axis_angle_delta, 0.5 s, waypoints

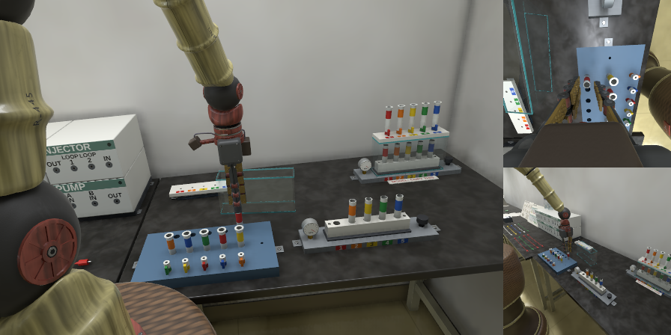R 436 -327 917, 1 -1 -100, -96 29 -1, 30. Base. Camera -278 -142 1352, 86 -28 -43, -35 -93 -9

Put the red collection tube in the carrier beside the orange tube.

position: 0.0 -0.1 -2.5; rotation: -0.96 -0.28 -0.03 0.3
base: 0.0 0.0 0.0
